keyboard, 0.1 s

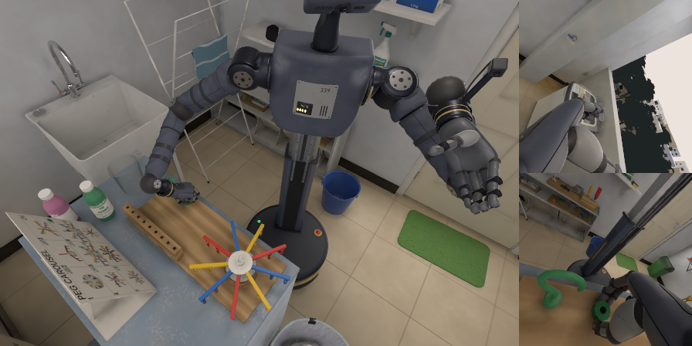R -282 974 683, 0 100 2, 86 0 51, 29, tips 15 24 125, 24 68 126, 6 67 126, -10 40 66, -22 39 60. L 340 347 298, -68 -4 -73, -68 -34 65, 96, tips 15 12 123, 21 -106 124, 4 -106 125, -13 -107 122, -28 -104 102. Base. Camera 1003, 2 76 65, 100 -2 0

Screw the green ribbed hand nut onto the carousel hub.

R> d3 r8 s3 k1 q1 x16 thumb 0 8 -2 index -1 -4 -1 middle 0 -3 -1 little 0 0 -1
